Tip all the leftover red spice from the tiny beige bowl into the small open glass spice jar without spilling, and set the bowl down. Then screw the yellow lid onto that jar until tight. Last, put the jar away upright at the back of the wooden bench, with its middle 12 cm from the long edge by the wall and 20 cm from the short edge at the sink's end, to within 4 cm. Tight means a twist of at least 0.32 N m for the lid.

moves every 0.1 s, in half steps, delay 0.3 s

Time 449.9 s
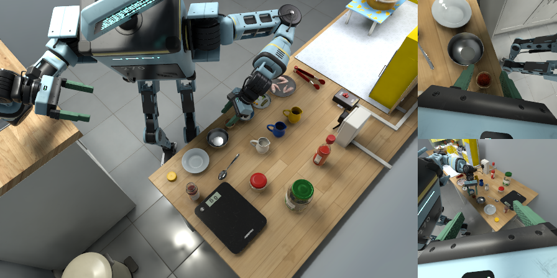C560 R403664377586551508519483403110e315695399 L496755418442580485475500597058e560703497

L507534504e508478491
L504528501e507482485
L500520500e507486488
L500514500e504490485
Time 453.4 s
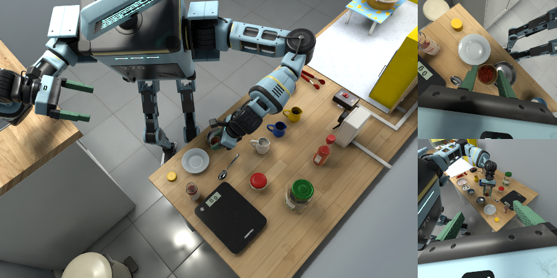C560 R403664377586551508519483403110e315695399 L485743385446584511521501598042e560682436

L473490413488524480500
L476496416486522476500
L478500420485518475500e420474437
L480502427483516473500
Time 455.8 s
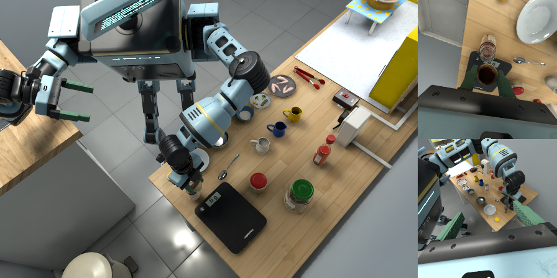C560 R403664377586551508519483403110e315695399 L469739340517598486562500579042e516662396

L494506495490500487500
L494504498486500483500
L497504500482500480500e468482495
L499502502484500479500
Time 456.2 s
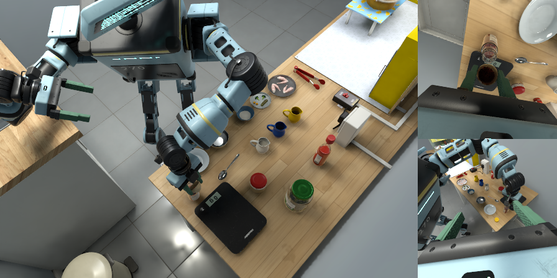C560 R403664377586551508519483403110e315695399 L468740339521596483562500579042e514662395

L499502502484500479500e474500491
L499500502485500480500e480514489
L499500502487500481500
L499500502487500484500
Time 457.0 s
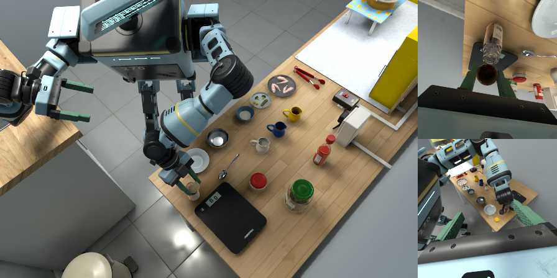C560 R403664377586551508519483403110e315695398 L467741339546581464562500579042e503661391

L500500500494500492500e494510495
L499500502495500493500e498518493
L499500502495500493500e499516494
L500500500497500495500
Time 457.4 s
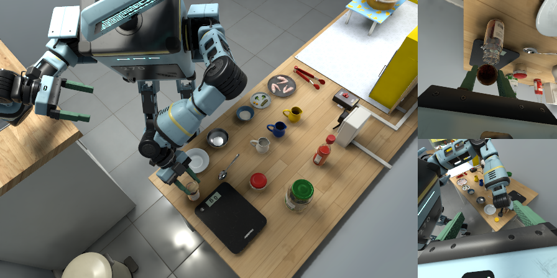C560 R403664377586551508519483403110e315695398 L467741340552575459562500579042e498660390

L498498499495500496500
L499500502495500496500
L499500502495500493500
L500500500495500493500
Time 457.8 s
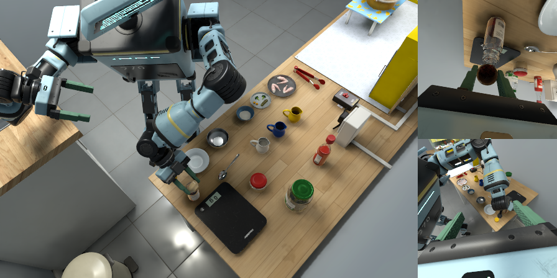C560 R403664377586551508519483403110e315695399 L467741340556571456562500579042e498663389

L500498500497500495500
L499498502497500495500
L499500502497500495500
L500500500497500495500
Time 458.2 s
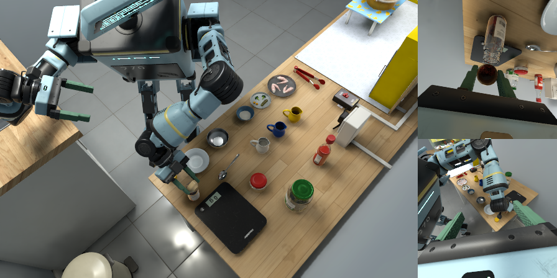C560 R403664377586551508519483403110e315695399 L467741340559567454562500579042e496663389

L500500500497500495500
L497500500495500496500
L497500500494500495500
L500498500495500493500
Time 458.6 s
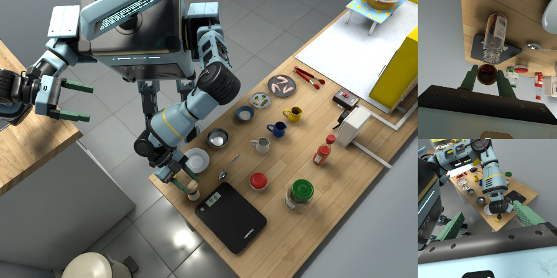C560 R403664377586551508519483403110e315695399 L467741340561564453562500579042e494664389

L500498500497500495500
L499500502497500495500
L499500502497500495500
L500500500497500495500
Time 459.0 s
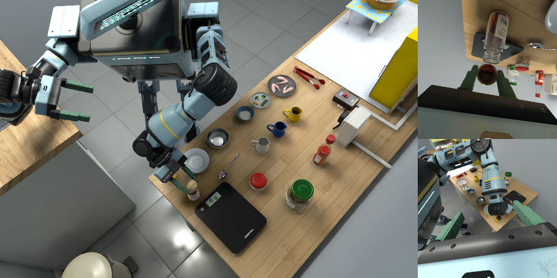C560 R403664377586551508519483403110e315695399 L466741340563559450562500579042e491664388

L500498500497500495500
L499500502495500493500
L499500502494500495500
L499500502495500496500
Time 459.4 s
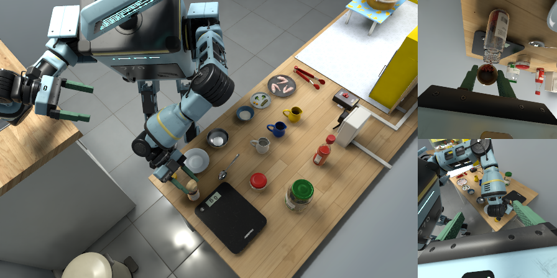C560 R403664377586551508519483403110e315695399 L466741340566555449562500579042e489665388

L500498500497500495500
L500498500497500495500
L497498500497500495500
L497500500495500493500
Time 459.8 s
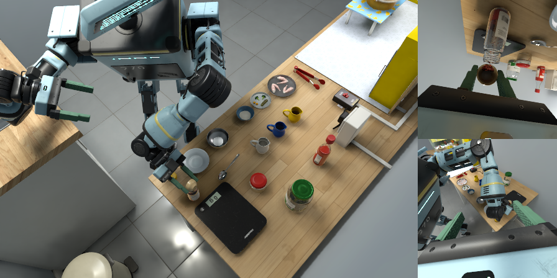C560 R403664377586551508519483403110e315695399 L466741340568551447562500579042e487665388

L500500500495500493500
L500498500495500493500
L499498502495500493500
L499500502494500492500
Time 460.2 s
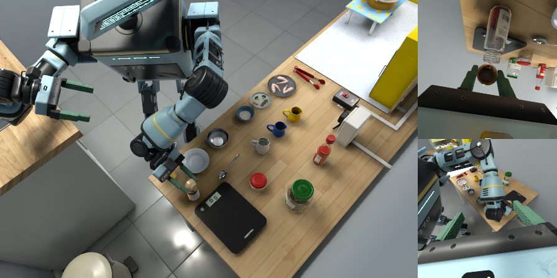C560 R403664377586551508519483403110e315695399 L466741341570546445562500579042e485666387

L499500502494500492500
L496498502492500491500
L496498502490500490500
L497498503490500487500e472508500
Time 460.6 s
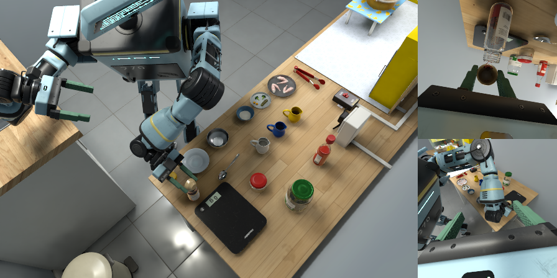C560 R403664377586551508519483403110e315695399 L466740341572540444562500579042e482667387

L497498503490500487500e465502502
L499496502492500488500
L497498500494500492500
L499502502495500496500
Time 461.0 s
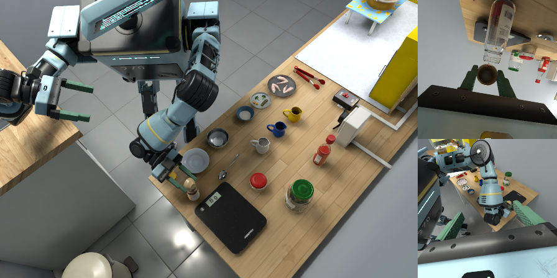C560 R403664377586551508519483403110e315695399 L465740341575531441562500579042e477669387

hold
L500500500
hold
hold
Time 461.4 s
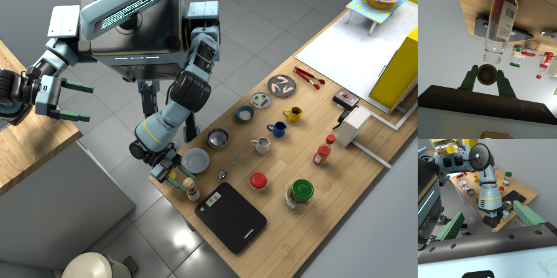C560 R403664377586551508519483403110e315695399 L465740341577523440562500579042e473670387

L502494504502500504500
L505486509504498511500
L510478516505494522500
L514474524506490528500
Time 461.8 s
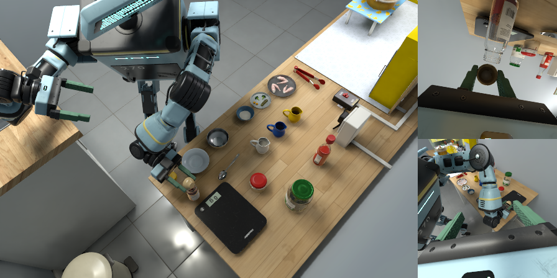C560 R403664377586551508519483403110e315695399 L465740341577523440562500579042e473670387

L516482531506488533500
L518494538508490535500
L521506543508490535500
L524512546506488536500
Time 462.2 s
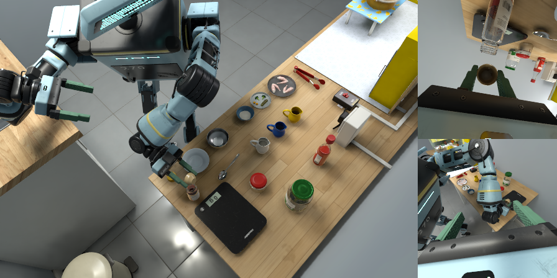C560 R403664377586551508519483403110e315695399 L467736345575535444558506581042e481663388

L524516546506488536500
L523518547509490536500
L520518548509490536500
L520516548508490535500
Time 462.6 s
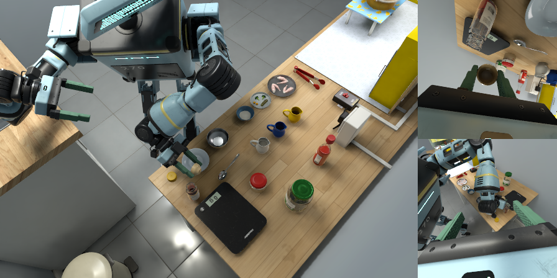C560 R403664377586551508519483403110e315695399 L471736354566557452548516586042e496659390

L522514546508488535500
L522514546508488538500
L520516548508490538500e587510548
L519514549508490535500
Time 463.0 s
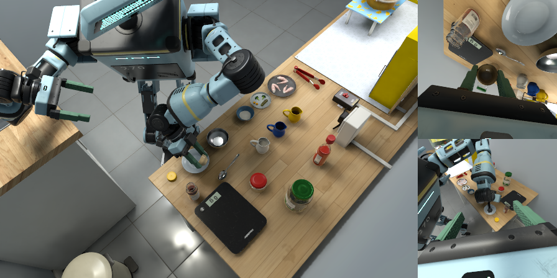C560 R403664377586551508519483403110e315695399 L476739364552576461536523591042e514660395

L519514546508490535500
L519512544506490536500
L520512542508488538500
L521512538509488536500
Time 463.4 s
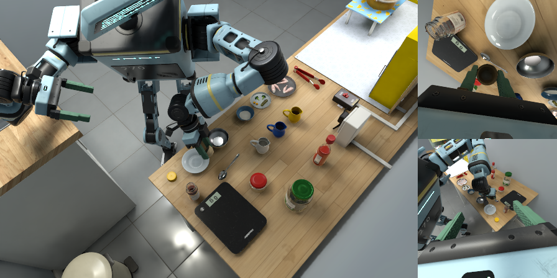C560 R403664377586551508519483403110e315695399 L479742373534588468524525594042e532662405

L520512532509490536500
L520512529508490535500
L523510532506490536500
L523510535508490538500
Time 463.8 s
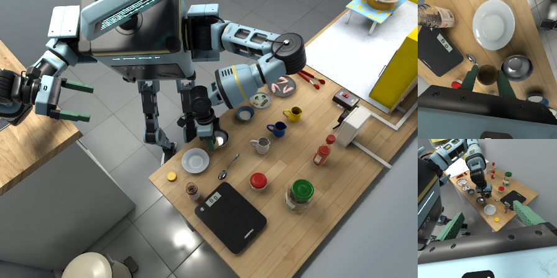C560 R403664377586551508519483403110e315695399 L484744383511596475509524597042e550670421

L526508537509490536500
L527508540508490535500
L524508546508490535500
L522508552508490535500
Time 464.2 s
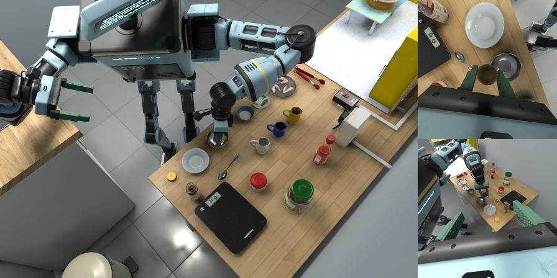C560 R403664377586551508519483403110e315695399 L489747390483597481494519598042e562681442

L520514555507490532500
L517522555506492528500
L511536556505494522500
L510548557504496517500
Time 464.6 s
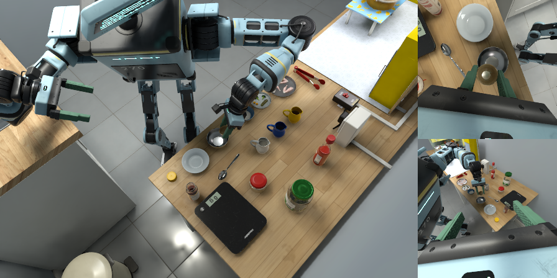C560 R403664377586551508519483403110e315695399 L495748400460590484482510598042e566692468

L508550550505496512500e486504558
L509548543504496508500e490490544
L504540529501498506500e496480520
L502532517500500503500e501482498
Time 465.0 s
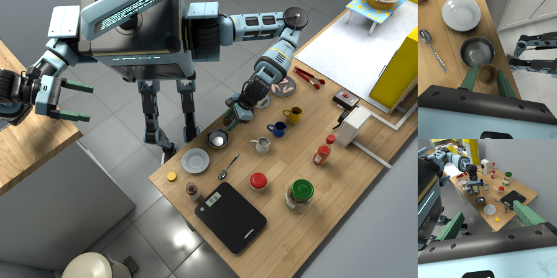C560 R403664377586551508519483403110e315695399 L498755412446583484476503597042e563698488

L501522506e506484489
L502514501500500500515e503490487
Le502492491
hold
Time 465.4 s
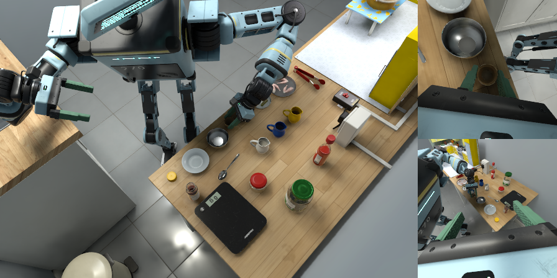C560 R403664377586551508519483403110e315695399 L499764419442580484474500597042e562695493

hold
hold
hold
L502488494
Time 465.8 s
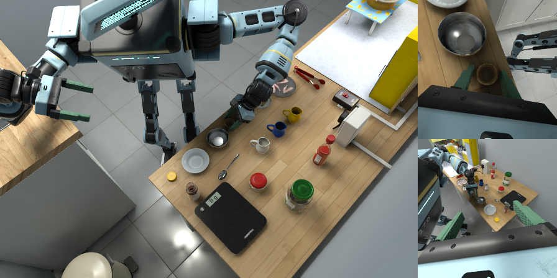C560 R403664377586551508519483403110e315695399 L499766419442580484474500597057e563694492

L506474489501498498500
L508456481503494497500
L506444471504492495500
L494450457507486495500e509500464
L482466444509480492500e516498433
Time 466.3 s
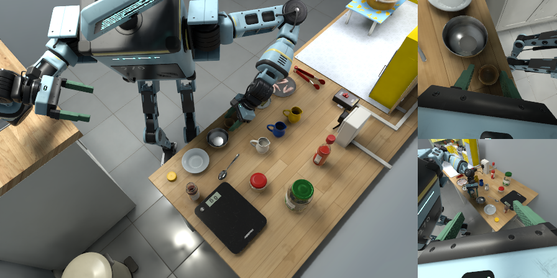C560 R403664377586551508519483403110e315695399 L499763418442580484474500597057e563693492

L465482432512476489500e520488397
L449494430513472487500e513484371
L440500435513470485500
L436500445513468485500
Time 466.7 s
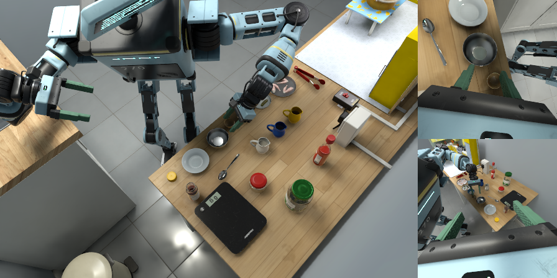C560 R403664377586551508519483403110e315695399 L498753409448583483464497593057e565693484

L433500456513468485500
L433500465513468487500
L434500470513468487500
L439500471513468487500e444474382
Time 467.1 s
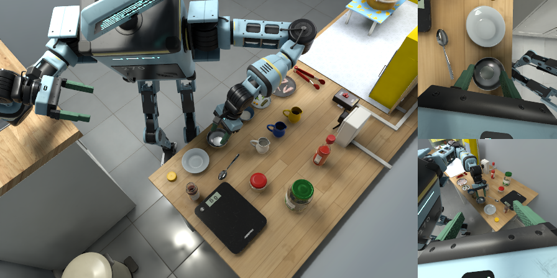C560 R403664377586551508519483403110e315695399 L486753395460590482445492583057e565689455

L443498466513468485500e436476388
L445498460513468485500e429480398
L444500454513468487500
L445500447513470487500
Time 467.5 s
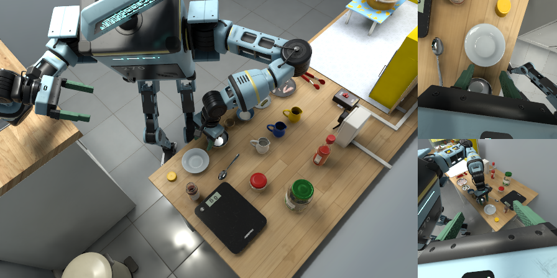C560 R403664377586551508519483403110e315695398 L471753388474595484426491567057e555684427

L445504444514470486500
L440508443513472487500
L439514442512474489500
L442516445509476489500e407504450
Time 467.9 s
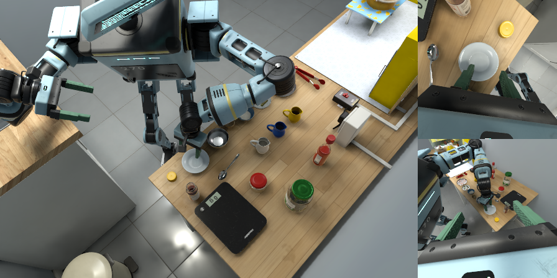C560 R403664377586551508519483403110e315695398 L459753379487599490412493547057e539681406

L455516458506482492500e425504465
L469512472504490495500
L487506487501494498500
L497500495500498500500
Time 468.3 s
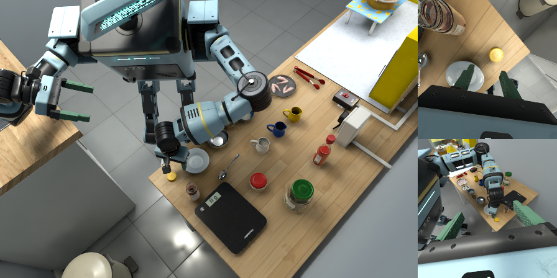C560 R403664377586551508519483403110e315695398 L447756366498600498404498528057e518681393

hold
hold
L500514500
L496530499
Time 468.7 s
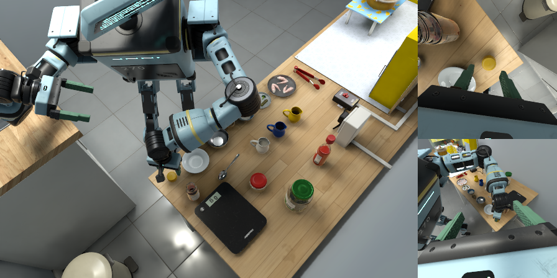C560 R403664377586551508519483403110e315695399 L442757362500600500403500523057e512682390

L494544498
L494548498
L497538500
L498522499
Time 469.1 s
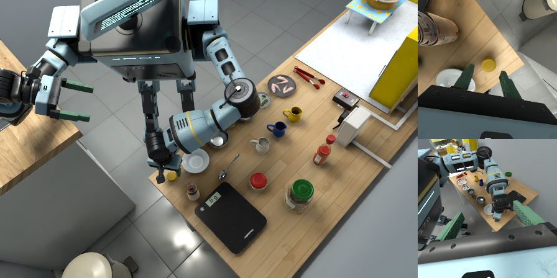C560 R403664377586551508519483403110e315695399 L442760362500600500403500523057e511684389

L500510500
hold
hold
L500498500500500500460
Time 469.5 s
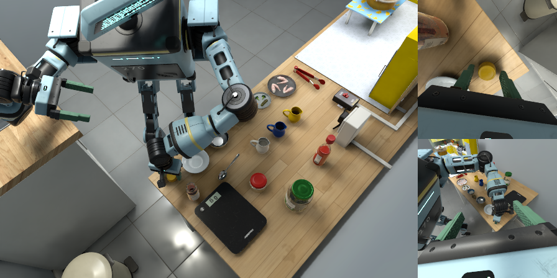C560 R403664377586551508519483403110e315695399 L441768362500600500403500523057e509688389

L500498500500500500460
L500500500500500500460
L500500500500500500490
L500500500500500500490
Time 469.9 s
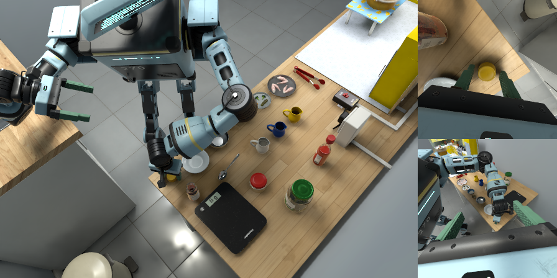C560 R403664377586551508519483403110e315695399 L441769362500600500403500523056e509689389

L500500500500500500490
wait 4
L500486500500496500500
L500466500500490500500
L500442500500482500500
L500426500500476500500e505452504
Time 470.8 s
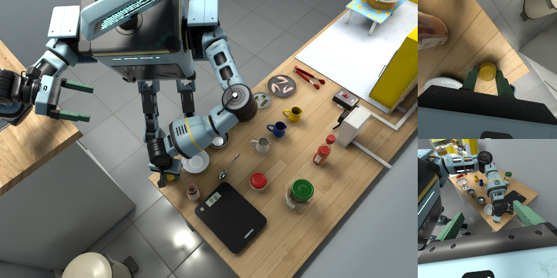C560 R403664377586551508519483403110e315695399 L441768362500600500403500522038e509689389

L503422497500472500500e506454505
L506430492500468500500e508464506
L513452490500466500500
L517466486500466500500
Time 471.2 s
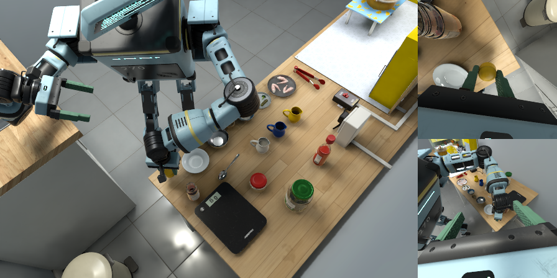C560 R403664377586551508519483403110e315695399 L441757362500600500401500511038e511682389

L518476484500466500500
L520476482500466500500
L520478482500466500500
L521480481500466500500
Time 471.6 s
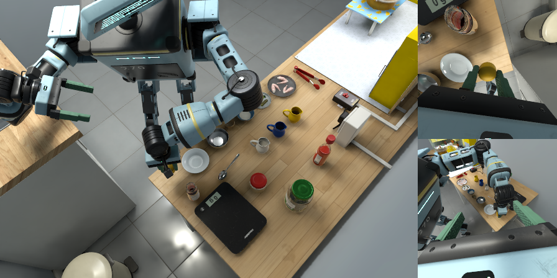C560 R403664377586551508519483403110e315695399 L444746360500600500401500486038e513676391

L524484481500466500500
L525488479500466500500
L527494476498466499500
L529498474498466499500
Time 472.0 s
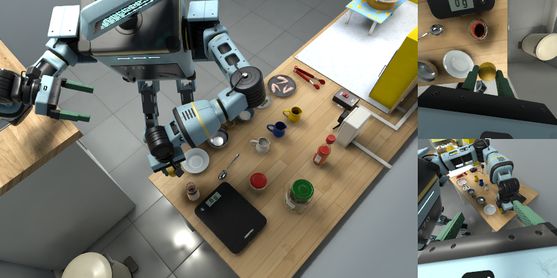C560 R403664377586551508519483403110e315695399 L449740355500600500409500458038e516674392

L530500476500468500500
L527500476500470500500
L521502481500476500500e502492501
L513502490500486500500e502492501
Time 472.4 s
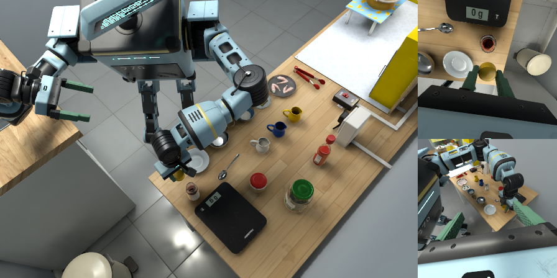C560 R403664377586551508519483403110e315695399 L455739350500600500423500436038e518674393

L507498495500494500500e502498501
hold
hold
hold
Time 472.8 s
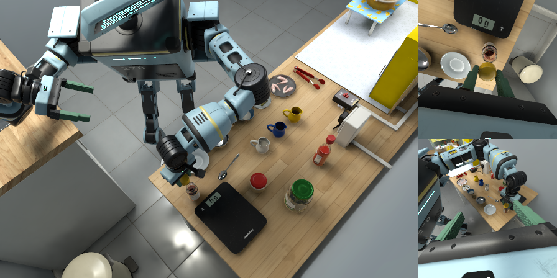C560 R403664377586551508519483403110e315695399 L458739347500600500433500426038e519673394

hold
L501502498
L503504497
L504504495
L507504495
L508504494
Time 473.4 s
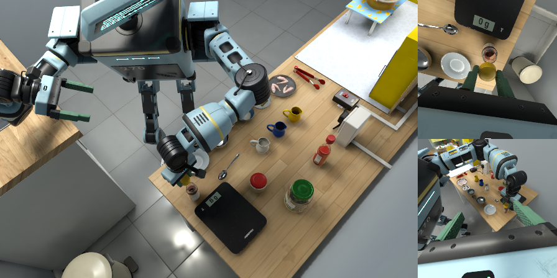C560 R403664377586551508519483403110e315695398 L459739347500600500434500425038e519673394

L508506494
L508506494
L508504494
L507504495
